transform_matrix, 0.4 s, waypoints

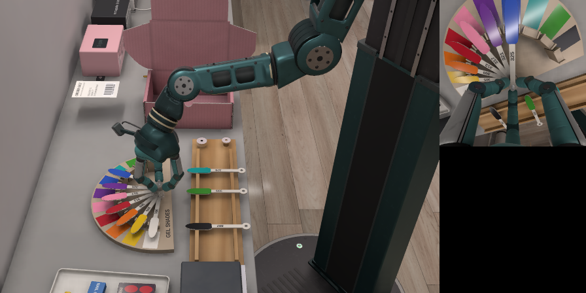R 446 -163 56, 0 0 -100, -100 -4 0, 14, tips 0 -15 152, 14 8 152, -13 8 152. Base. Camera 869 624 897, -46 -62 -64, -82 58 3
matrix: 0.038 -0.999 0.000 0.446 -0.999 -0.038 0.002 -0.163 -0.002 0.000 -1.000 0.056; gripper: 0.014; thumb: 0.000 -0.015 0.152; index: 0.014 0.008 0.152; middle: -0.013 0.008 0.152
base: 0.000 0.000 0.000

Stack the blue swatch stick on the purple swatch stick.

matrix: 0.038 -0.999 0.001 0.446 -0.999 -0.038 0.001 -0.163 -0.001 -0.001 -1.000 0.052; gripper: 0.000; thumb: 0.000 -0.013 0.151; index: 0.010 0.006 0.151; middle: -0.010 0.007 0.151
